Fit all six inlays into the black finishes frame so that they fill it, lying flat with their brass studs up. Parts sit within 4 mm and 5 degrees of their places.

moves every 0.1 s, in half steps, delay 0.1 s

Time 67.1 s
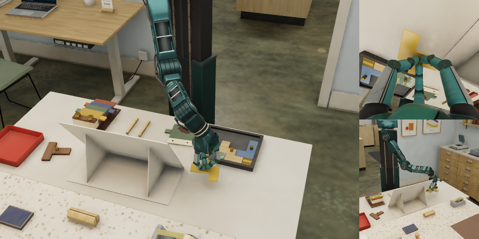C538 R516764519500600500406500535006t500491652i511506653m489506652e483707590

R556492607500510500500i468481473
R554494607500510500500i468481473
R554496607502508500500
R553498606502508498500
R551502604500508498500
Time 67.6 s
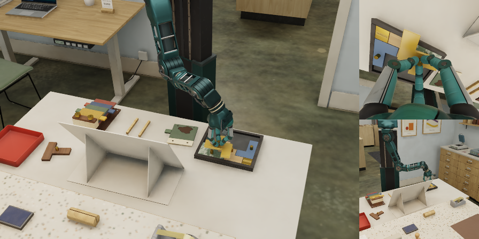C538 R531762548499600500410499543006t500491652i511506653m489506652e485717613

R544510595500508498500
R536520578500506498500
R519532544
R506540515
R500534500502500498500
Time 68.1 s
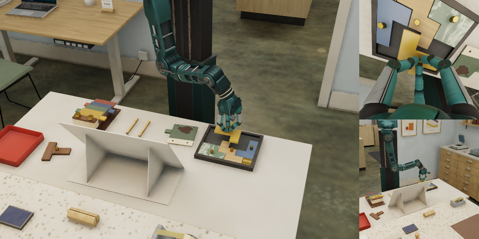C538 R541766570500600500412501548006t500491652i511506653m489506652e481720626

R500520498
R498508500
hold
R500500500
hold
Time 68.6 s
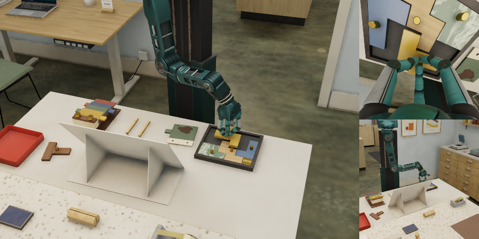C538 R541771571501600501412501548006t500491652i511506653m489506652e480720627

hold
R500498500
hold
hold
R500502500494504501500
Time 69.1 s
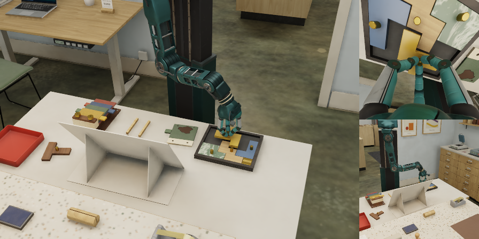C538 R542772571501600501412501548006t500491652i511506653m489506652e481720627

R500504500490506501500
R500504502
R500504502
R498506500
R500506500
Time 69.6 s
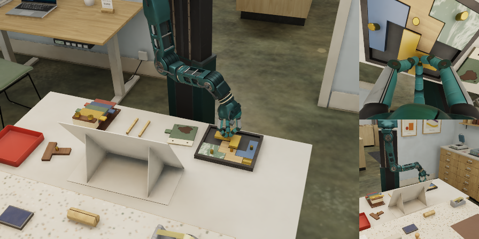C538 R542773571501600496414503550006t500491652i511506653m489506652e480720628

R500506500
R500508500
R498508500500502500500
R500506500
R500506500t501526483i468480473m530484475
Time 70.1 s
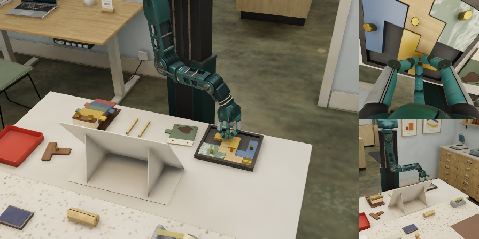C538 R541775570500600496414502551006t500491652i511506653m489506652e479720629

R500504500t501526483i468480473
Rt501526483i468480473
Ri468480473
Rt501526483i468480473
Rt501526483i468480473m530484475
Rt501520488i475484482m524487483
R500502500t500507496i491494495m509495495
Rt500499500i501500500m499500500
Rt500499500
Rt500499500i501501500m499501500
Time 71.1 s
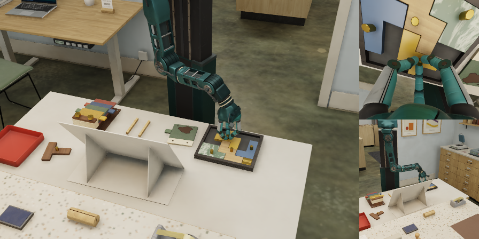C538 R541776570501600496414503551008t500490653i512507653m488507652e480720629

R500502500500502500500t500498500i501501500m498501500
R500496500t500493499i504502499m495503499
R500482502t500487499i510506499m489506500
R496464502t500485499i512507499m487507500
R482448500t500490500i509505500m492505501
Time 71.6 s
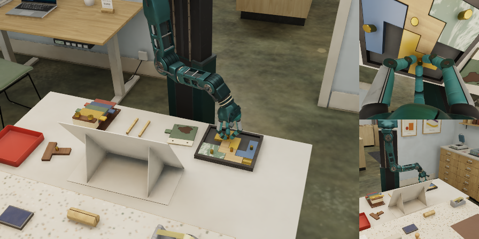C538 R541774570501600496415503552020t500482652i516509652m483510651e479720629

R462440498502502500500m497502501
R428460500504504498500
R397486501506508499500
R385498503506510501500
R383500503506510503500
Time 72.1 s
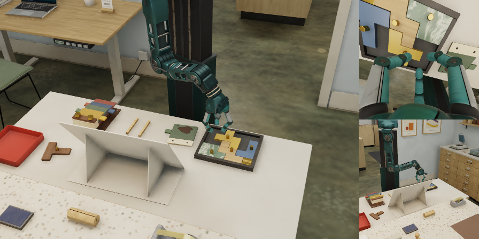C538 R527764570502600498416503555040t500472652i524514652m475514653e474721634

R385502503504510502500
R385504505502510504500
R386504507502510504500
R386504507502512502500
R387502505502514502500
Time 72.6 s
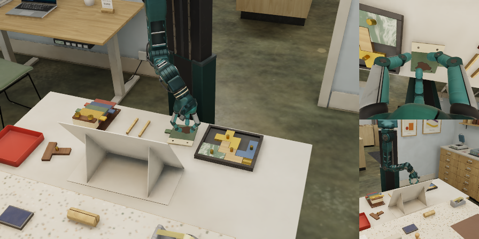C538 R495764572501600501422500562040t500472652i525514652m476514653e470721646

R385502505502512502500
R386504507502512504500
R386506509500514504500
R386506511500512504500
R386506513500512502500
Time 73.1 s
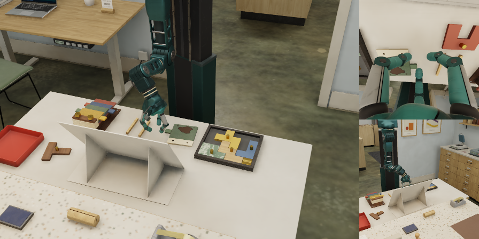C538 R464764574501600501430500572040t500472652i525514652m476514653e476720646

R394506510500512502500
R408508510500510502500
R433516507500506502500
R455522505500504502500
R477520504
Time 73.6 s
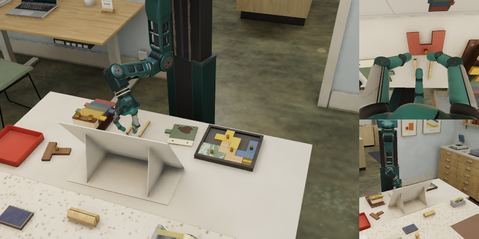C538 R438767577501600500437501578040t500472652i525514652m476514653e473721637

R492516501
hold
hold
hold
R498516502t500504500i496498500m505497499
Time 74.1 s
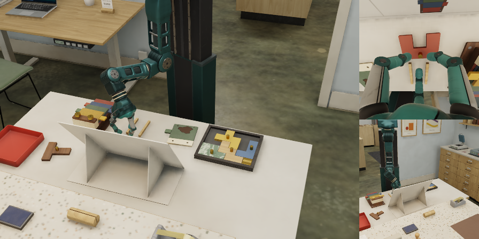C538 R435770578500600500438500578040t500472652i525514652m476514653e472721636

R496530502500502500500
R496530502t500504500i496498500m505497500
R498526502t500504500i496498500m504498500
R500524500t500504500i496498500m504498500
R500518500t500504500i496498500m504498500
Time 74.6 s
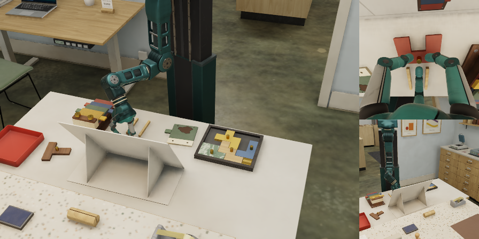C538 R435777578500600500439500579028t500478652i520512652m481511652e472721637

R500510500t500504500i496498500m504498500
Rt500504500i496498500m504498500
Rt500504500i496498500m504498500
Rt500504500i496498500m504498500
Rt500504500i496498500m504498500
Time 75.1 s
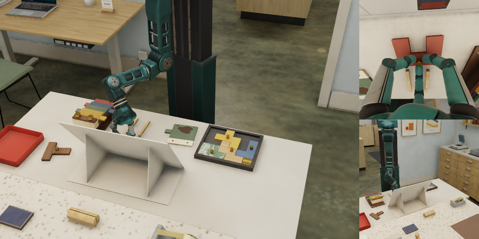C538 R435779578500600500439500579016t500484652i515508652m487508653e473721637

Rt500504500i496497500m505497500
Rt500504500i496497500m505497500
Rt500504498i494497497m506497497
Rt500513492i482490488m518490487
Rt500522486i472484478m528484477
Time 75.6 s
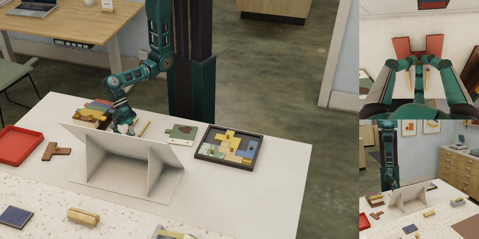C538 R435779578500600500439500579009t500487653i511507653m489506653e473721637

Rt500522486i472484478m528484477
Rt500516490i478487484m522487484
R500496500t500516491
R500482500
R500464500
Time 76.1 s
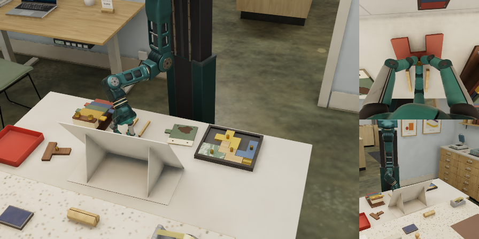C538 R435778578500600500438500579007t500488651i511506652m490506652e473721637

R502442498500498500500
R512426497502494500500t500518490i477486483m523487483
R547440497502478500500t500520488i474485480m526485480
R583468497502460500500t500522486i471483476m528483476
R603486495502450498500t500523485i470483475m530483475
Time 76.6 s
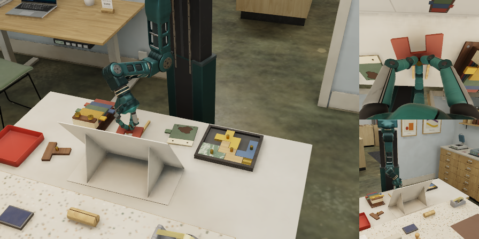C538 R442764578500600501429499571006t500488651i510506652m490505652e472721637

R607494496500448498500
R607496496500448498500
R607498496500448496500
R607500498500448496500
R607500500500446496500
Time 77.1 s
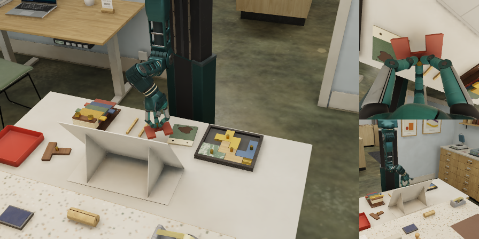C538 R471762577499600501404499529006t500489651i510506652m491505652e474721642

R605500498498448496500
R607500498498448496500
R607500500500448496500
R606500502498448496500
R608500502498448498500
